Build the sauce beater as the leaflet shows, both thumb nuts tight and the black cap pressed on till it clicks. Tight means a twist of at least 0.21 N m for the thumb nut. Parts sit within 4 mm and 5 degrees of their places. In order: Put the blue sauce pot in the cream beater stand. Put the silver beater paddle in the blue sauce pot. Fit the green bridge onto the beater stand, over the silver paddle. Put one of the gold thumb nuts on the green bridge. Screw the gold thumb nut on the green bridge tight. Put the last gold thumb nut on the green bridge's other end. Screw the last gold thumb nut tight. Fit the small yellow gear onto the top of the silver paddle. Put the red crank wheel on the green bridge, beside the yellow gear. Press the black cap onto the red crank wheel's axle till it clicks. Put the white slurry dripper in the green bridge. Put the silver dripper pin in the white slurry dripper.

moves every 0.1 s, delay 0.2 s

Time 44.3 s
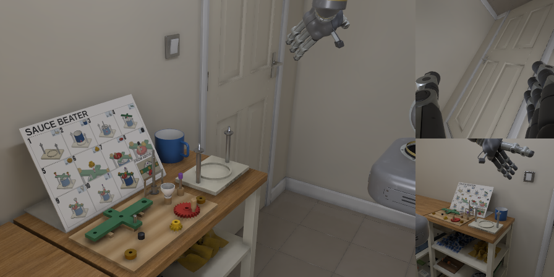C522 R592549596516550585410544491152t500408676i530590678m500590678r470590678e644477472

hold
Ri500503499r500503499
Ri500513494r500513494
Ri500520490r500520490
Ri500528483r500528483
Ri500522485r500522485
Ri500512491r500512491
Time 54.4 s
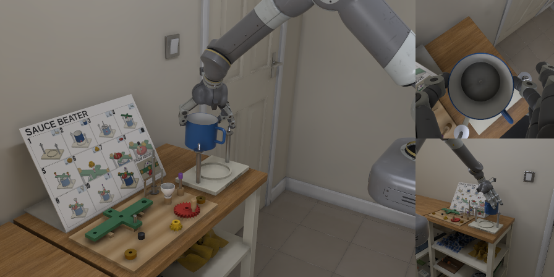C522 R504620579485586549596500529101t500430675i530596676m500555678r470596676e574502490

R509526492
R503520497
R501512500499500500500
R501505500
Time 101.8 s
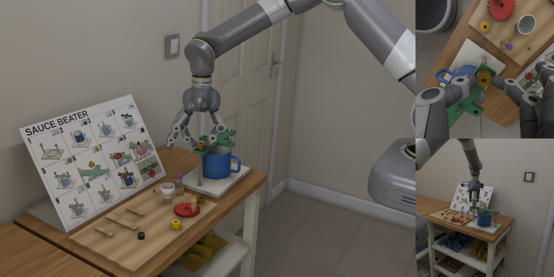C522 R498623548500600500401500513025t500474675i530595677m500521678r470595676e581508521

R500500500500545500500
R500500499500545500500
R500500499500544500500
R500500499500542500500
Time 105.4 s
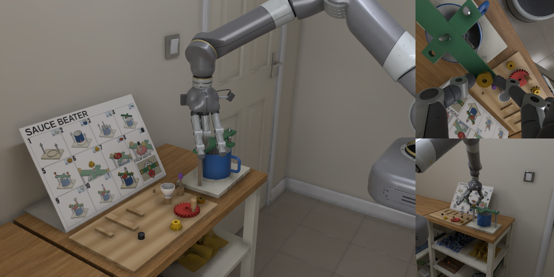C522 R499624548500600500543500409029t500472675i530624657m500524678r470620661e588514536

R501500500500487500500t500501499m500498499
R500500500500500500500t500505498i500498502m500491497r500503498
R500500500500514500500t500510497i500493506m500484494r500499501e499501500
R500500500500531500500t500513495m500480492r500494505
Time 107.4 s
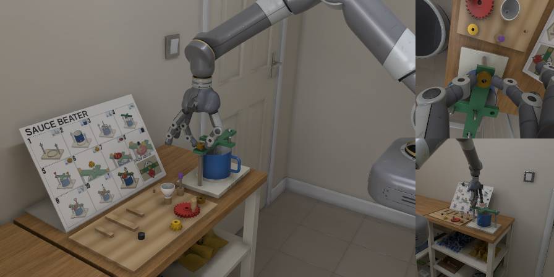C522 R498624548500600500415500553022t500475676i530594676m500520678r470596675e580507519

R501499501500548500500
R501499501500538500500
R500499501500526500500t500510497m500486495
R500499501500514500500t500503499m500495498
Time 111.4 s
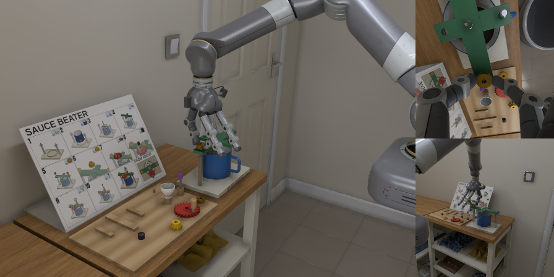C522 R499624548500600500564500423023t500475676i530621660m500522678r470620661e588514536

R499499499500549500500i500492506r500492506
R499499499500550500500i500492505r500492505
R499499500500550500500i500492505r500492505
R499499500500550500500i500492505r500496502
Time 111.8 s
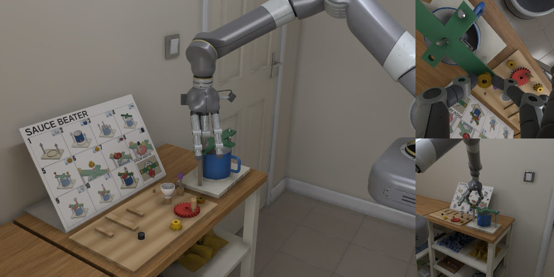C522 R499624548500600500502500400022t500476676i530612667m500521677r470611668e587512533

R498500501500550500500i500492505r500495502
R499499501500550500500i500492504r500495502
R499499501500550500500r500494503
R499500502501550500500i500496502r500494503
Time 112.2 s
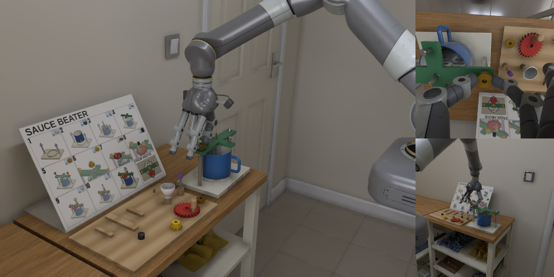C522 R499624548501600500438500421022t500476676i530603672m500521677r470604672e585510529

R499499502501550500500i500496502r500495502e496497491
R499499502500550501500
R500499502500550501500
R500499502501550500500
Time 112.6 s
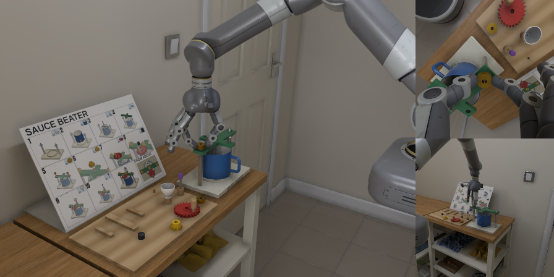C522 R498624547501600500400501497022t500476676i530596676m500521677r470595676e582508523

R500500503500550500500
R501499503500550500500
R501499503500550500500
R501499502501548500500
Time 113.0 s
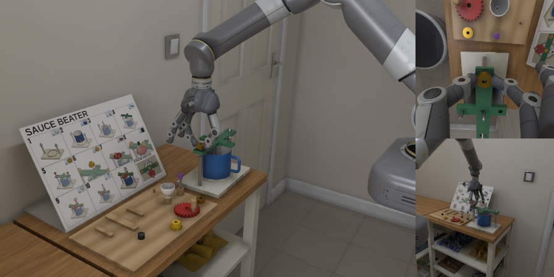C522 R498624548500600499427500568022t500476676i530595677m500521677r470595676e579507517

R502499502501538500500
R502499502500526500500t500510497m500487496
R502499502500514500500t500503499m500495499
R502499502500506500500t500499500m500501500
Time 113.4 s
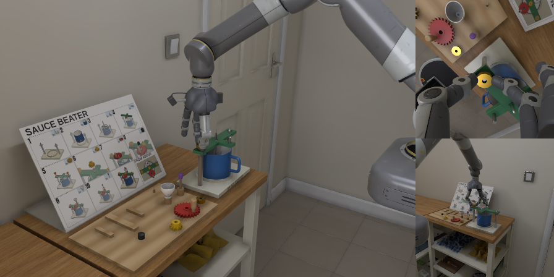C522 R498624548500600500483500598022t500476676i530595677m500521677r470595676e577507513

Rt500498500m500502500
Rt500497500m500503500
Rt500497500m500504500
Rt500496499i500515492m500505500r500514493
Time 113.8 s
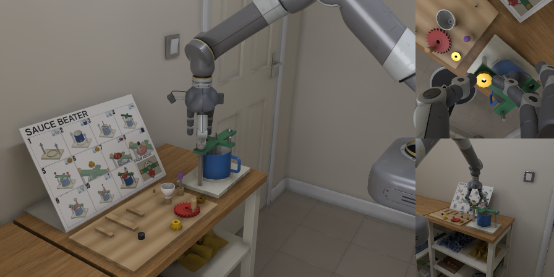C522 R498624548500600500492500600027t500473676i530595677m500523678r470595676e577506512

Rt500496499i500520488m500504500r500517491
Rt500498499i500521487m500503500r500517490
R500500500500490500500t500499500i500516489r500516489
R500500500500470500500i500511491r500513490
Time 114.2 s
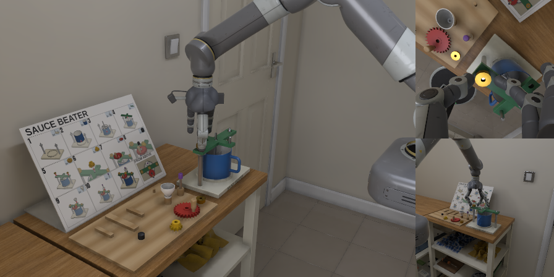C522 R499624549500600500492500600036t500469676i530609669m500528678r470608669e577506513

R500500500500456500500i500507494r500510492
R499500499500451500500
R499500500500450500500e508503515
R500500500500451500500
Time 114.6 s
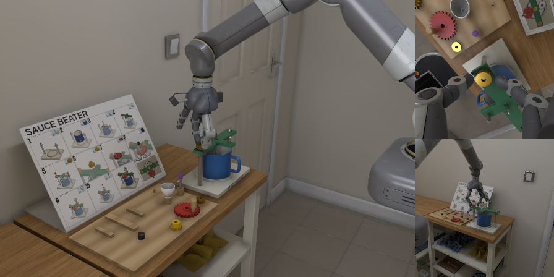C522 R499624548500600500445500584037t500468676i530623658m500529678r470623659e579507517

R500500500500451500500
R500500499500451500500
R500500499500451500500
R500500500500450500500
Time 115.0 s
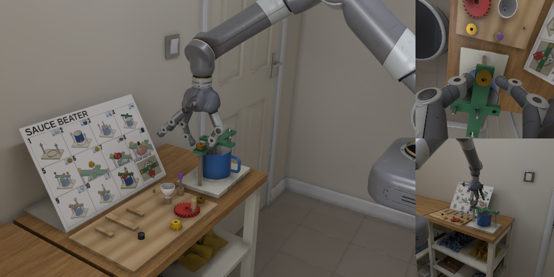C522 R498624548500600500402500521037t500468676i530624657m500529678r470624657e582508523

R500500500500450500500
R500500499500451500500
R501500499500451500500
R501500500500451500500
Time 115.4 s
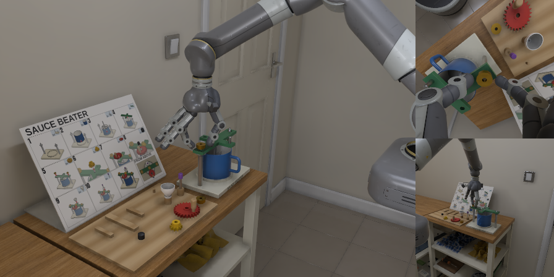C522 R498624548500600500415500447037t500468676i530624657m500529678r470624657e584510527

R501500500500451499500
R501500500500451499500e506507513
R500500500500451500500t500505500m500495500
R501500500500451500500
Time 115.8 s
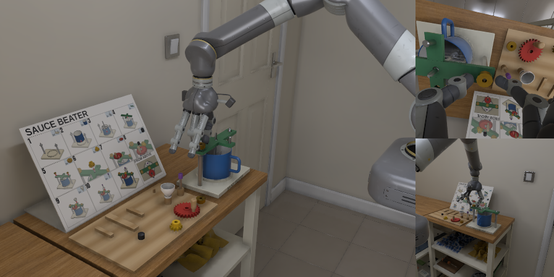C522 R499624548500600500476500403037t500468676i530624657m500529678r470624657e586512533

R501500500500454500500t500505500
R500500500500461500500t500505500m500495500
R500500500500471500500t500505500m500495500
R500500500500482500500t500501500m500499500
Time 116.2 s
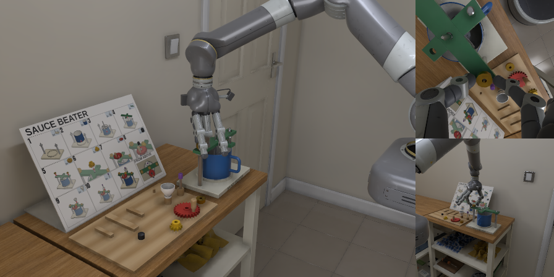C522 R499624548500600500547500412028t500473676i530624657m500524678r470624657e588514537

Rt500504498i500498502m500493497r500498501
R500500499500505500500t500509497i500493506m500486495r500493506
R500500499500520500500t500512496m500482493r500492506
R500500499500536500500t500512496i500492506r500492506
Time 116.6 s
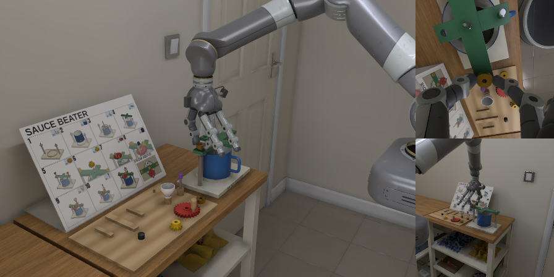C522 R499624548500600500565500424025t500474676i530624658m500522678r470623658e589514537

R499500499500547500500t500513496i500492506m500482494r500492506
R499499500500550500500i500492506r500492505
R499499500500550500500i500492505r500492505e497496493
R499500500500550500500i500492505m500482493r500492505
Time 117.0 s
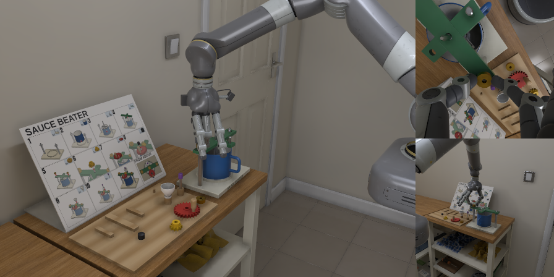C522 R499624548500600500521500402023t500475676i530615665m500521677r470614665e587513534

R499500500500550500500i500492505r500492505
R499499501500549501500i500492505r500492504
R499499501500549501500i500493504r500491504
R499500501500550500500i500496502r500493504
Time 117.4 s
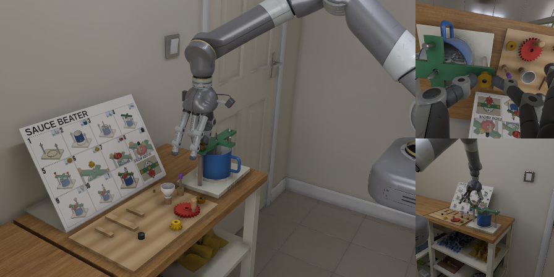C522 R499624548500600500439500421023t500475676i530604672m500521678r470603672e585510529

R499500502500550500500
R499499502500550500500i500498500
R500499502500549500500
R500500502500549500500i500497501r500499500
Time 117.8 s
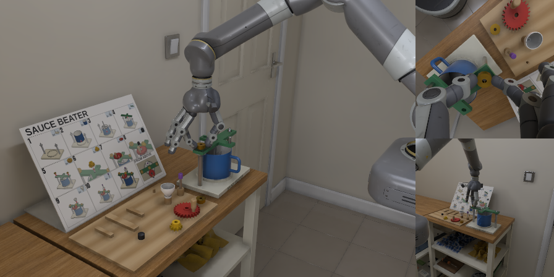C522 R498624548500600500401500486023t500475676i530599675m500521678r470596676e582509524

R500499502501550500500
R501499502501550500500
R501500502500550500500e497498491
R501499502500550501500
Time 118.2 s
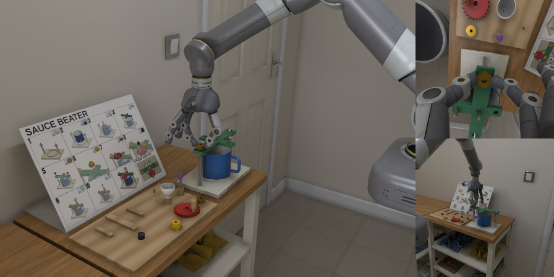C522 R498624548501600500419500559023t500475676i530596676m500521678r470594676e579507518

R501499502501544500500
R502499502501533500500
R502500502500521500500t500507498m500490497
R502499502500510500500t500501500m500499500
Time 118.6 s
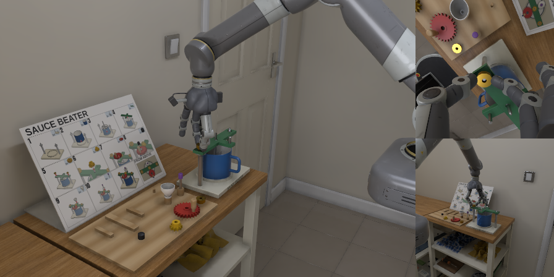C522 R498624548500600500477500597023t500475676i530596676m500521678r470594676e578507514

R501499501500504500500t500499500m500501500
R501500501t500498500m500503500
Rt500497499m500504499
Rt500496500i500507497m500506500r500507497
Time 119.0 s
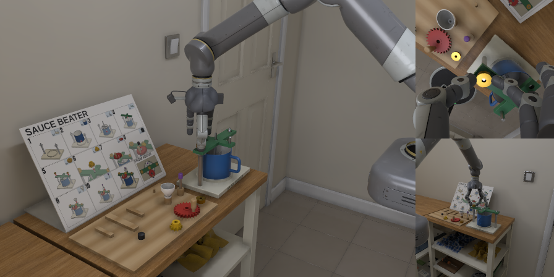C522 R498624548500600500492500600027t500473676i530596676m500523678r470594676e577507513

Rt500496499i500516491r500518490
R501500500500498500500t500497500i500517490r500520489
R500500500500482500500t500499500i500516489r500518488
R500500499500463500500i500514490r500513490
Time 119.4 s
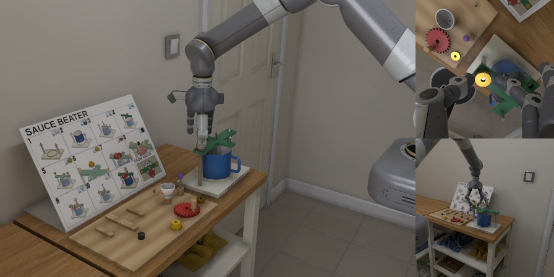C522 R499624549500600500492500600036t500469676i530605671m500528678r470606671e578507513

R500500499500453500500t500501500i500511492r500509492
R499500500500451500500i500507494
R499500500500451500500r500503497
R500500500500451500500i500501499r500502499
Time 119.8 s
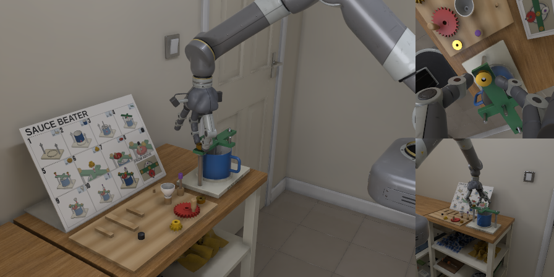C522 R499624548500600500439500579037t500468676i530623659m500529678r470622659e580507518

R500499499500451500500i500503497
R500499499500451500500i500503497
R500500500500451500500i500505496e507504514
R500501500500451500500
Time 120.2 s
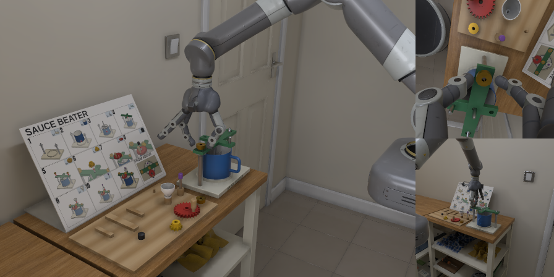C522 R498623548500600500401500514037t500469676i530621660m500529678r470625657e582508523

R501500500500451500500i500505496
R500500499500452500500i500504497
R500500499500452500500i500502498
R501500500500451500500
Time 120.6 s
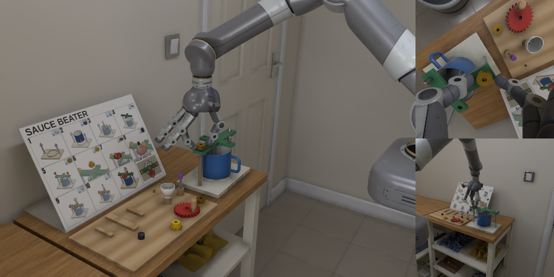C522 R498624548500600500419500442037t500469676i530624658m500529678r470625657e585510528

R501500500500451500500
R501500500500451500500t500502500i500501499m500498500
R500500499500451500500t500505500m500495500
R501500499500452500500e505507512
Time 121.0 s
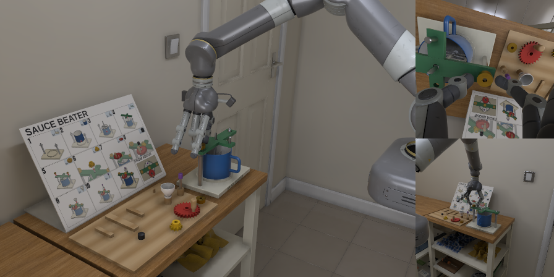C522 R499624548500600500481500402037t500469676i530623659m500529678r470625657e587512533

R501500500500457500500t500505500m500495500
R500500501500465500500t500505500m500495500
R500500500500475500500t500505500m500495500
R500500500500485500500t500502499m500497499
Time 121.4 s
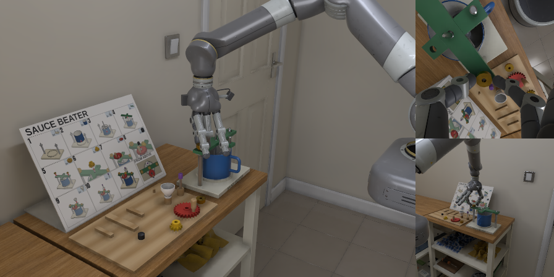C522 R499624548500600500549500413027t500474676i530623659m500523678r470625657e589514537

R500500499500498500500t500506498i500499501m500490496r500497502
R500501499500511500500t500511496i500495504m500483493r500493506
R500500500500527500500t500512496i500492507m500481493r500493506
R499500500500542500500t500513496i500491507r500492506
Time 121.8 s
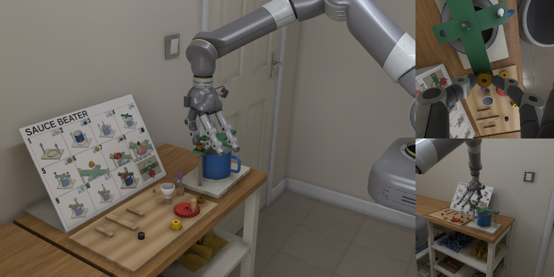C522 R499624548500600500563500422025t500474676i530622659m500522678r470624658e589515538

R499500500500548500500i500492506r500492506
R499500500500549500500i500492506r500492506
R499500500500549500500i500493504r500492505e495496492
R499500500500550500500r500492505
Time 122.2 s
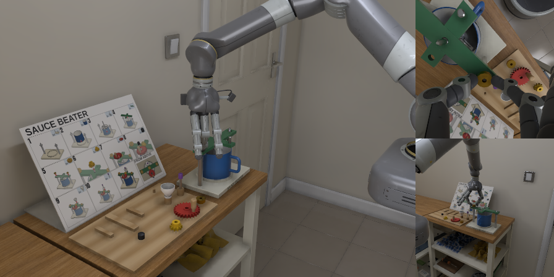C522 R499624548500600500502500400022t500476676i530612667m500521677r470613666e587512533

R499500501500550500500i500498501r500493504
R499500501500549500500i500494503r500492504
R499500501500549500500
R499500501500549500500r500494503
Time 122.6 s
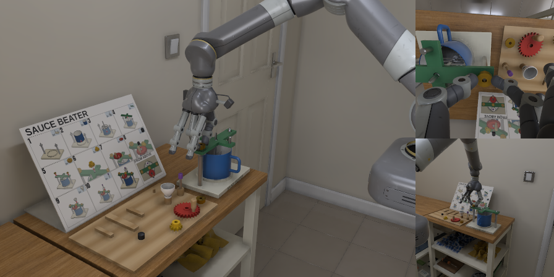C522 R499624548500600500432500427022t500476676i530606671m500521677r470604672e584510528

R499500501500549500500i500495502r500494503
R500500502500549500500i500495502
R500500502500549500500e496498492
R500500502500550500500i500497501
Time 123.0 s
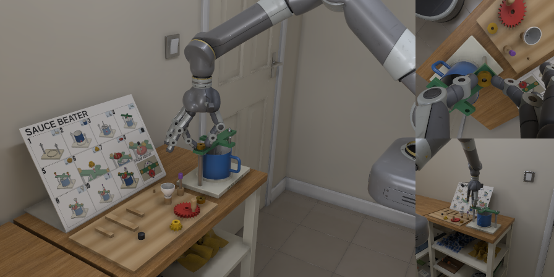C522 R498624548500600500400500495022t500476676i530599674m500521677r470597676e582508523

R500500502500550500500
R501500501501549500500
R501500501501549500500
R501500501500549500500
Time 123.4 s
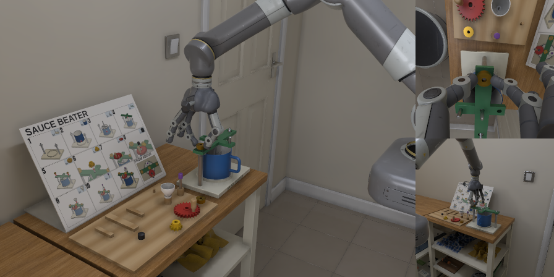C522 R498624548500600500419501559022t500476676i530595676m500520677r470595676e580508519

R501500501500540500500
R501500501500528500500t500511496m500486495
R501500501500516500500t500504498m500494498
R501500501500506500500t500499500m500501500
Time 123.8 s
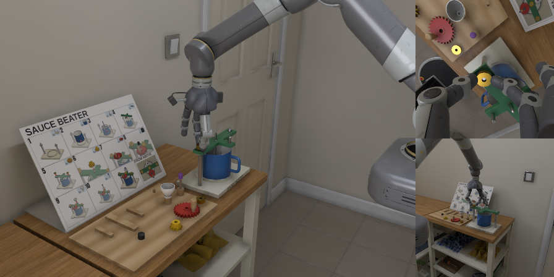C522 R498624548500600500477500597022t500475676i530595676m500520677r470595676e578507514

R501500501500502500500t500498500m500502500
Rt500498500m500503500
Rt500497500m500504500
Rt500495499i500512494m500506500r500512493
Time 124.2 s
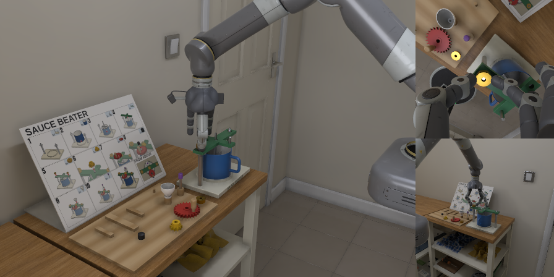C522 R499624548500600500492500600026t500473676i530595676m500522677r470595676e577507513

Rt500495500i500517491r500519490
Rt500498500i500521488r500520488
R500500499500493500500i500518488r500516489
R499500500500474500500i500513490m500501501r500506495
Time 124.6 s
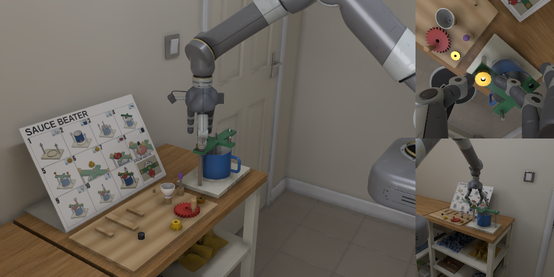C522 R499624549500600500492500600035t500469676i530604671m500527677r470605671e577507513

R499500500500457500500r500506495
R500500500500451500500i500504496r500505496
R500500500500450500500e508502515
R500500499500450500500r500505496
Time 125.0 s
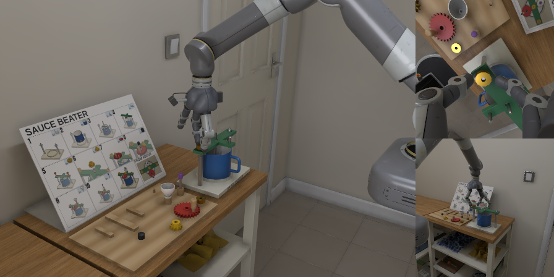C522 R498624548500600500448500585037t500468676i530623659m500529678r470616665e579507517

R500500500500450500500r500505496
R500500499500450500500r500505496
R500500499500450500500
R500500499500450500500
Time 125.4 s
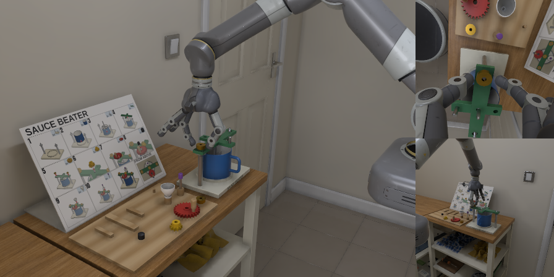C522 R498624548500600500403500524037t500468676i530624657m500529678r470621660e582508523

R500500500500450500500
R500500500500450500500
R501500500500451499500
R501500499500451499500
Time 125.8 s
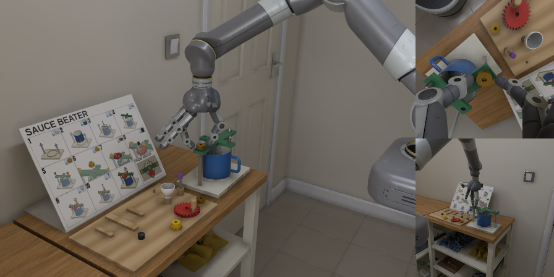C522 R498624548500600500414500448037t500468676i530624657m500529678r470625657e584510528

R500500500500450500500e507506513
R500500500500450500500
R501500500500450500500t500505500m500494500
R501500500500451500500
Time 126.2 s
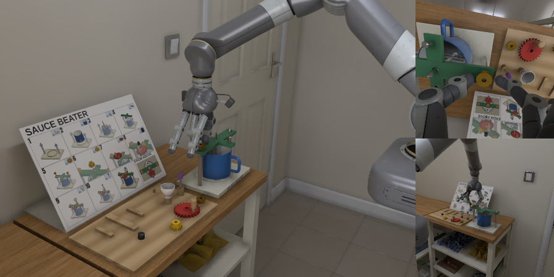C522 R498624548500600500475500403037t500468676i530624657m500529678r470625657e587512533

R501500500500453500500t500505500m500494500
R500500500500460500500t500505500m500494500
R500500500500469500500t500501500m500498499
R500500500500479500500t500505499i500498502m500492497r500497502
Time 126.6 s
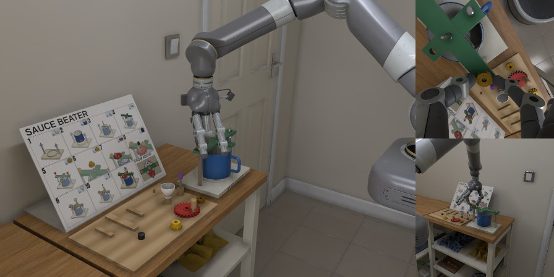C522 R499624548500600500547500412028t500473676i530624657m500524679r470625657e588514537

R501500500500490500500t500509497i500494505m500485494r500493506
R500500500500503500500t500512496i500493506m500481493r500493506
R500500500500517500500i500492506r500492506
R500500500500533500500t500512496i500492506r500492506e497498496
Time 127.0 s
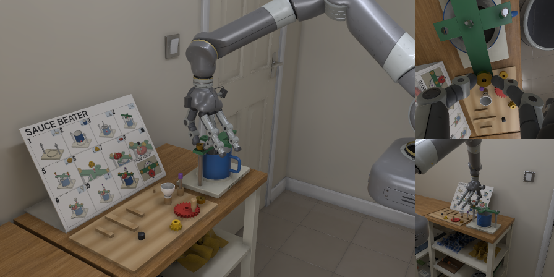C522 R499624548500600500568500427023t500475676i530621660m500520678r470621660e589515537

R500500500500546500500i500492506m500482493r500492506
R499500500500550500500t500512496i500492505r500492505
R499500500500550500500i500492505r500492505
R499499501500550500500i500492505r500492505
